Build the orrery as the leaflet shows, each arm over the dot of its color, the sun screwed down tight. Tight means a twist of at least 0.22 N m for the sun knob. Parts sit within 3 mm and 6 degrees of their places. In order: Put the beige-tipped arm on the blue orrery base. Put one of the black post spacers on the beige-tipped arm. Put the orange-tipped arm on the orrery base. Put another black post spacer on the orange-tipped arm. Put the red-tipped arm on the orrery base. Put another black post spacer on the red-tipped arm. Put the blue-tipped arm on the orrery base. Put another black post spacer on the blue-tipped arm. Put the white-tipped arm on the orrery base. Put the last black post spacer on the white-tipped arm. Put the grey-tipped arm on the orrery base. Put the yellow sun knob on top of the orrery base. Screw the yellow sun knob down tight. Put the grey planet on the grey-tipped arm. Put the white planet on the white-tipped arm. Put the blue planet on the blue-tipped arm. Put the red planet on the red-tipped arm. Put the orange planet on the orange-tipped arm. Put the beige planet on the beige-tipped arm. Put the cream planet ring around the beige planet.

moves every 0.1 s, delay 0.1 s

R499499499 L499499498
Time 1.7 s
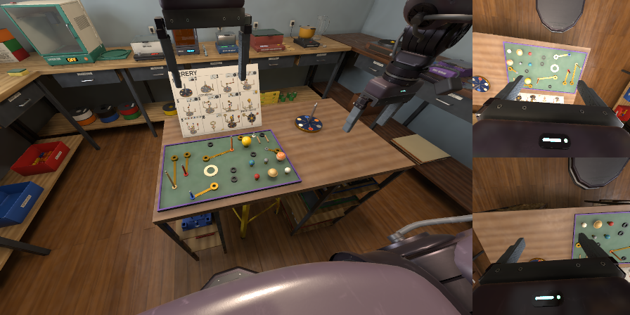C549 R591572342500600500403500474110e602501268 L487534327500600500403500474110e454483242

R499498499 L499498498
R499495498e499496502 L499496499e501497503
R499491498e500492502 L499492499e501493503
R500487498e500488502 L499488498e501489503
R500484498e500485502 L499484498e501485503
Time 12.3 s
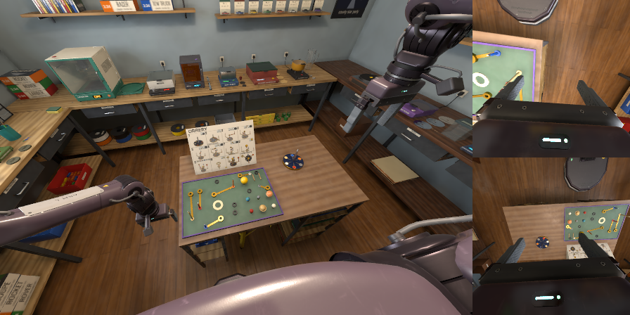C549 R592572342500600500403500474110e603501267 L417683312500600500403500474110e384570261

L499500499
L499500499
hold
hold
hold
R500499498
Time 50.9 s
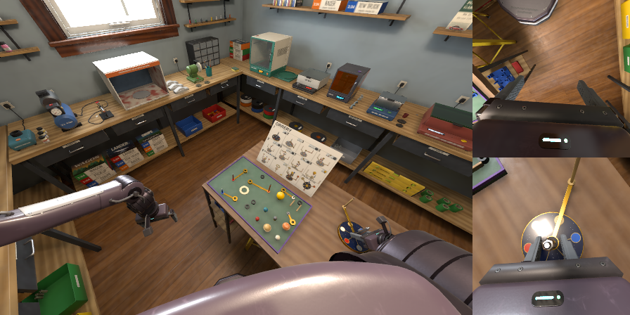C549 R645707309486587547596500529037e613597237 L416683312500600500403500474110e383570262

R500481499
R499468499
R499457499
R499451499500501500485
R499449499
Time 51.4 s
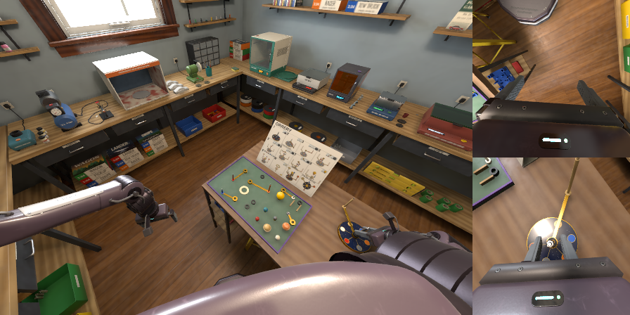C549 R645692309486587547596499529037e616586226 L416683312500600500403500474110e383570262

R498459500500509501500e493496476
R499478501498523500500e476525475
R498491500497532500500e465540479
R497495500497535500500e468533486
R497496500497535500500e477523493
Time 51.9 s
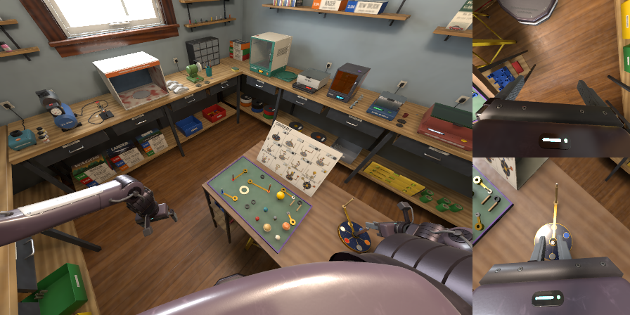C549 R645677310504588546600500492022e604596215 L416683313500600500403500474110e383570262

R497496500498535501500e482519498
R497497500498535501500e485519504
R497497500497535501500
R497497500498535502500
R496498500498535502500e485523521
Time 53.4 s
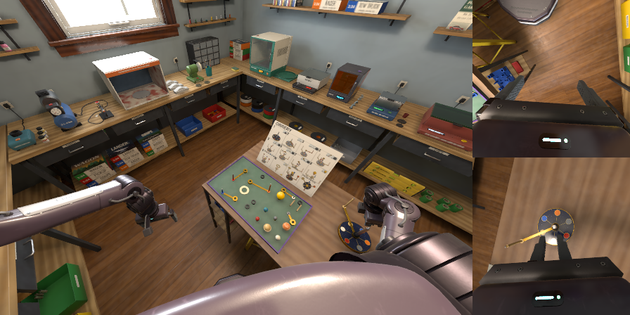C549 R640674311533594489449508414022e577624242 L417683312500600500403500474110e384570261

R496498500510533499500
R496498500511533499500
R497497500511533500500
R497498500512532500500
R497499500512532501500
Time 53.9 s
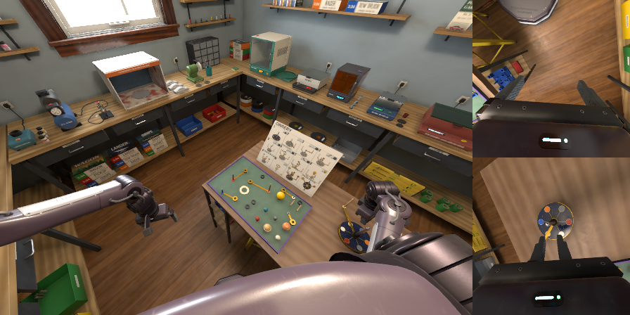C549 R638673312525596490407521471022e572626245 L417683312500600500403500474110e384570261

R497498500512532502500
R496498500512532502500
R496499500512533503500
R497499500512533503500
R496499500512532504500
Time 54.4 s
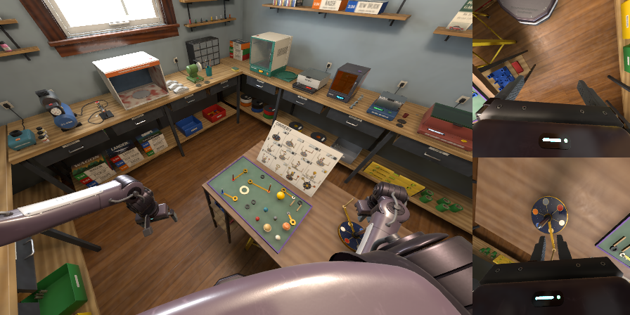C549 R637673312517599499406517530022e564628248 L417683312500600500403500474110e384570261

R496500501511532504500
R497500501511533504500
R497500500510533504500
R497501500509533504500
R497502500509533504500
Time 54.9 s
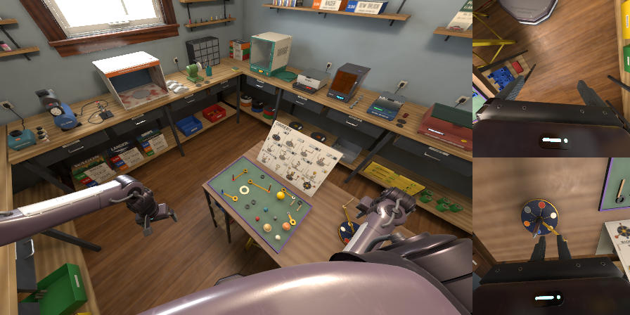C549 R635673313512599510443499582022e556629253 L417683312500600500403500474110e384570261

R497501500508533504500
R497502500507533505500
R498502500506534506500
R498502499503526505500
R499501499501512502500
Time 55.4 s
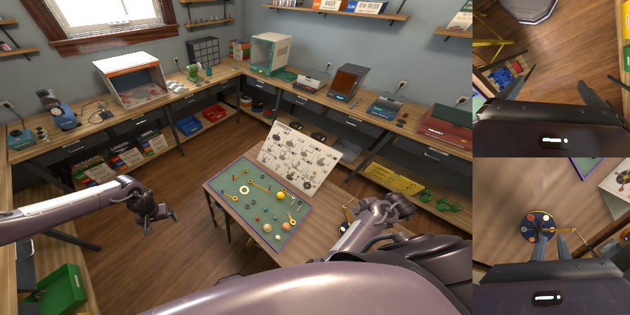C549 R634674314511598516503483599022e553628256 L417683312500600500403500474110e384570261

hold
hold
R500499499
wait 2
R501500499
hold
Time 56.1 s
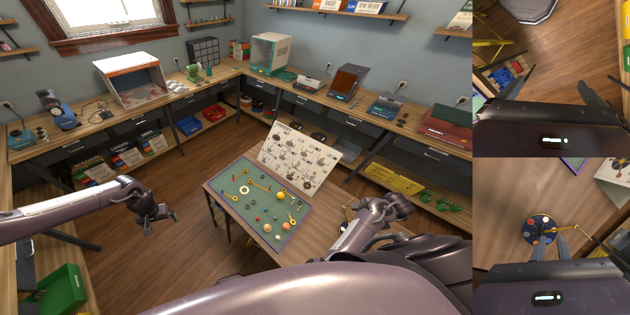C549 R634675314511598516509483598022e553628256 L417683312500600500403500474110e384570261

hold
hold
R499501499499514504500
R499503500498529508500
R500503500497533508500
R499503500495533509500
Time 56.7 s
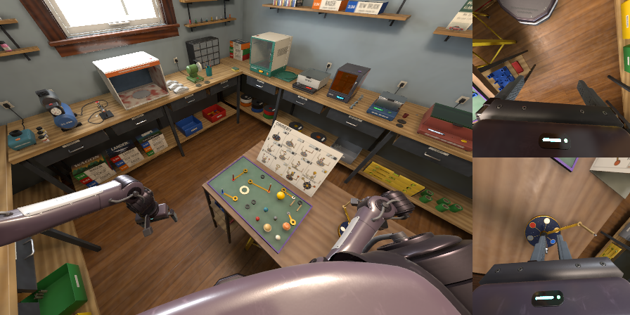C549 R634676314508599511537487592022e559628256 L417683312500600500403500474110e384570261

R499503499495531508500
R500503499495527505500
R499504499496521503500
R499503499498514501500
R499501499499507500500
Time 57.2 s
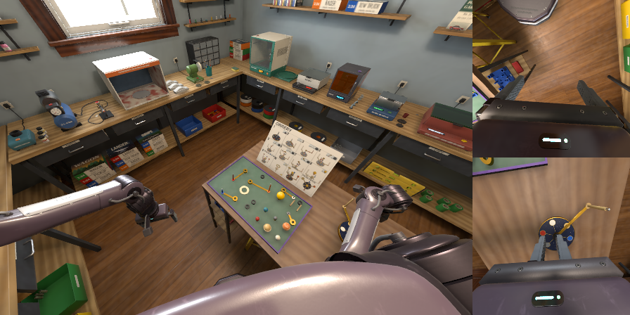C549 R633678314500600500579500561022e568627257 L417683312500600500403500474110e384570261

R499500499
hold
hold
B501501500
B506506505
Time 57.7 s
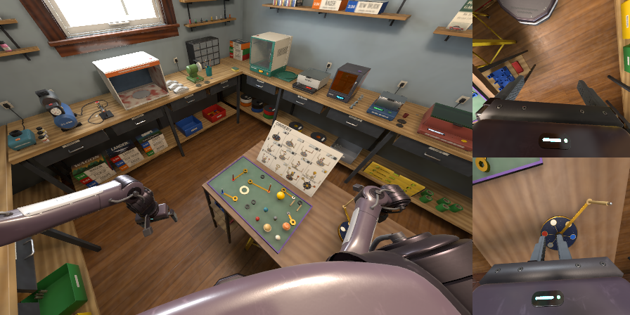C549 R633679314500600500580500560022e568627257 L416683312500600500403500474110e383570262

B517515512
B528525520
B536533525
B539537528
B538536528
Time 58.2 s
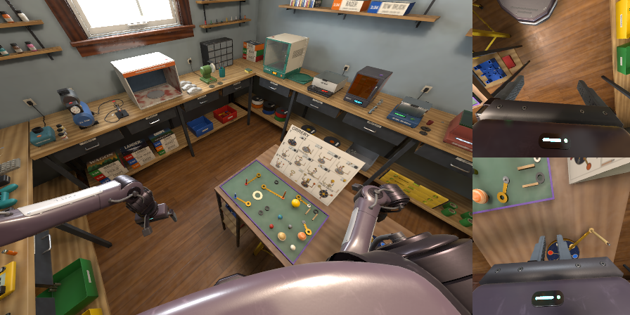C549 R632679314500600500580500560022e567627257 L416683312500600500403500474110e383570261

B532530524
B523521517
B512511509
B506505504
B511507507
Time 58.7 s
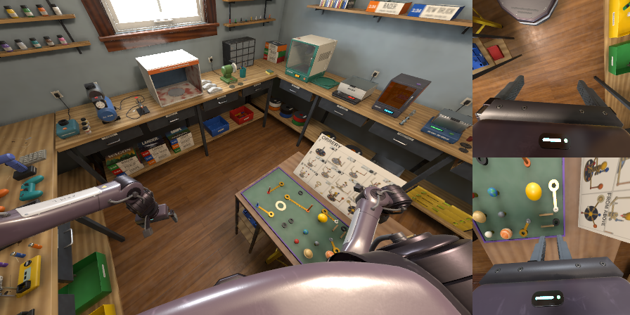C549 R634678313501600500580500560022e569627257 L418683311500600500403500474110e385570260

B522514514
B532521521
B538526524
B541529526
B540528525
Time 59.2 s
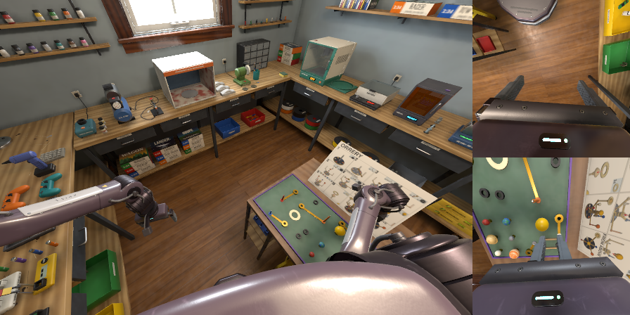C549 R633678314501600499580500560022e571627253 L416684312500600500403500474110e387570259

B534523522
B525517516
B514510509
hold
hold
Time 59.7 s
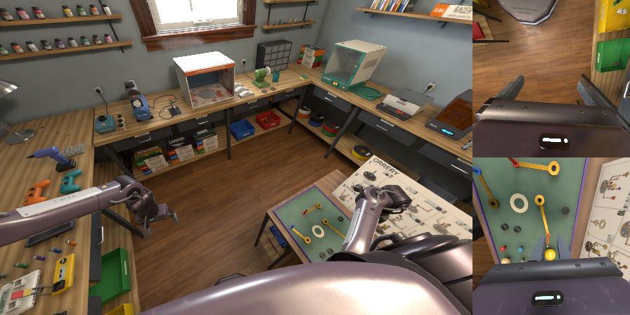C549 R634678313501600500580500560022e569627256 L418683311500600500403500474110e385570260

hold
hold
hold
hold
hold
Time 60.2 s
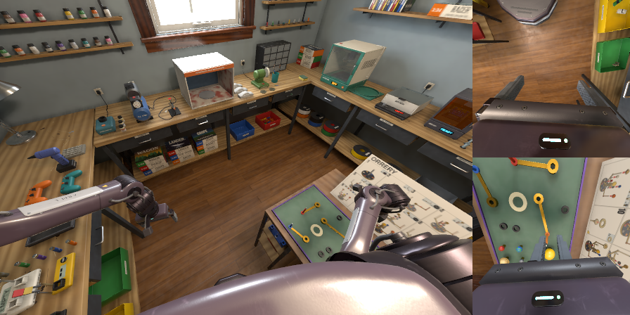C549 R633679314500600500580500560022e568627257 L417683312500600500403500474110e384570261

hold
hold
hold
R493503502500499500500
R486509505500497500500
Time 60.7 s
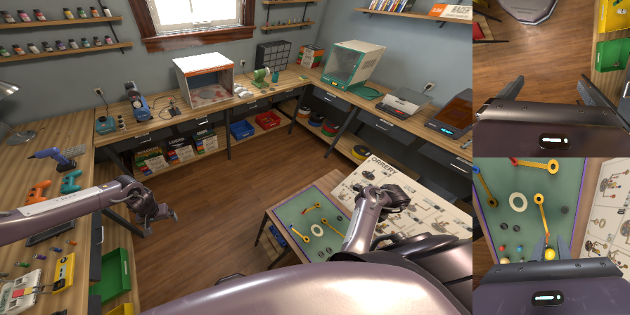C549 R631680315500600500579500561022e567627257 L416683312500600500403500474110e383570261

R480521507500496500500
R478531507500495500500
R481535506500494500500
R486534505501494500500
R492526502
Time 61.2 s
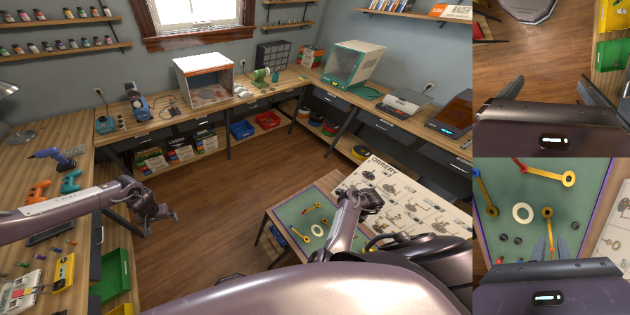C549 R622696318500600500573500568022e558627262 L417683312500600500403500474110e384570261

R496517500500499499500
R499508499500499499500
R500502499
hold
hold
hold
